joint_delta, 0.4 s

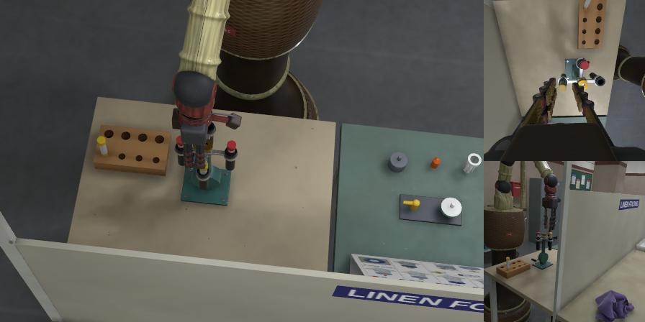R joints -13 20 31 83 0 45 81, 624 143 302, 1 0 -100, -93 -37 -1, 37. Torso joints 411. Camera 1308 533 1908, -40 -16 -90, -45 89 4

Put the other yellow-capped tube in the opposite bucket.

R586493512516501483413501
